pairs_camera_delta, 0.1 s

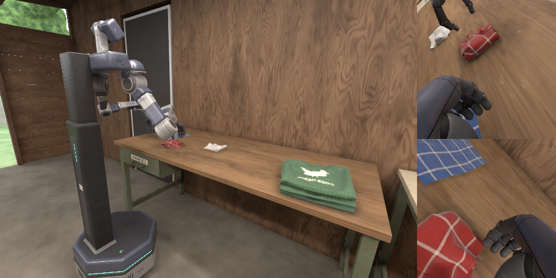R -234 -14 1436, -2 96 26, 43 -23 87, 58, tips 15 10 124, 21 83 125, 4 83 125, -12 84 122, -28 86 109. L -487 -81 1666, -2 96 26, -79 -18 59, 52, tips 15 -14 124, 21 -80 125, 4 -81 125, -12 -81 121, -28 -83 109. Base. Camera 1243, 2 -96 -26

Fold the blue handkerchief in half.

R: position x=-5 y=-5 z=+9 rotation rx=+0.0 ry=-3.4 rz=-0.9 grip=-1 thumb thumb_x=+0 thumb_y=+1 thumb_z=+0 index index_x=+0 index_y=-1 index_z=+0 middle middle_x=+0 middle_y=-1 middle_z=+0 ring ring_x=+0 ring_y=-1 ring_z=+0 little little_x=+0 little_y=-2 little_z=+0 | L: position x=+0 y=-1 z=+5 grip=-1 thumb thumb_x=+0 thumb_y=+0 thumb_z=+0 index index_x=+0 index_y=+1 index_z=+0 middle middle_x=+0 middle_y=+1 middle_z=+0 ring ring_x=+0 ring_y=+1 ring_z=+0 little little_x=+0 little_y=+1 little_z=+0 | base forward=+0 left=+0 turn_left=+0.0
